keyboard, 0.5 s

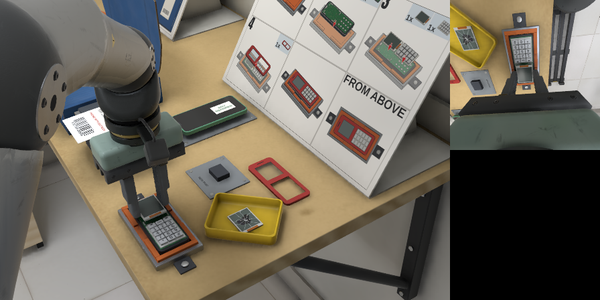R -137 530 586, 0 100 0, -86 0 -51, 33. Camera 571, -3 61 80, 100 5 0

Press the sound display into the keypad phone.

> d1 f3 w1 i1 x10
